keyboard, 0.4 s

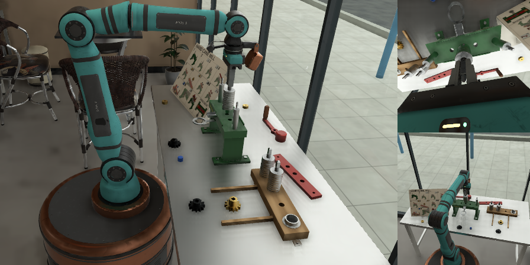R 147 523 1300, 0 100 0, -18 0 98, 11. Base. Camera 810, 2 50 87, 100 -5 0

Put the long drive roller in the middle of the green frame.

> f8 k1 e1 x11
